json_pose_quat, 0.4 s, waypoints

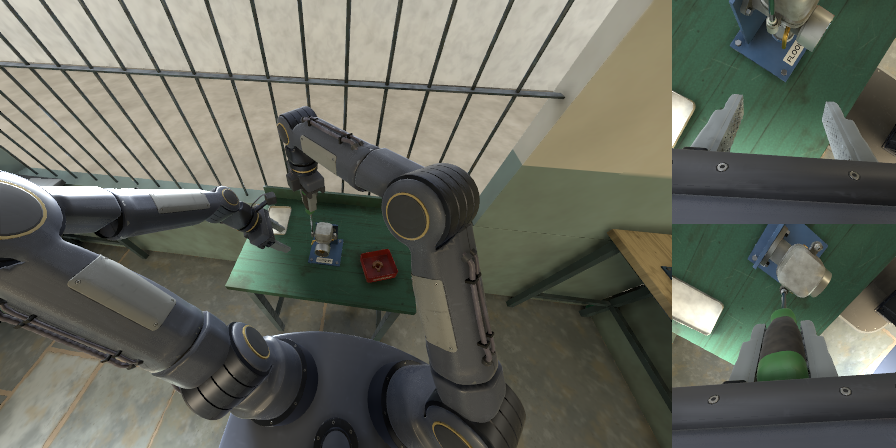R 468 156 1070, 0 0 -100, -74 -68 0, 29. L 404 234 964, 24 -44 -87, -87 -49 0, 70. Base. Head 9 52. Camera 46 13 1534, 61 9 -79, 15 -99 0
{"right": {"position": [0.468, 0.156, 1.070], "rotation": [0.001, -0.916, 0.402, -0.001], "gripper": 0.029}, "left": {"position": [0.404, 0.234, 0.964], "rotation": [0.131, 0.833, -0.489, 0.224], "gripper": 0.070}, "base": [0.000, 0.000, 0.000], "head": [0.155, 0.907]}

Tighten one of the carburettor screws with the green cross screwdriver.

{"right": {"position": [0.468, 0.156, 1.078], "rotation": [0.002, -0.931, 0.365, 0.002], "gripper": 0.019}, "base": [0.000, 0.000, 0.001]}
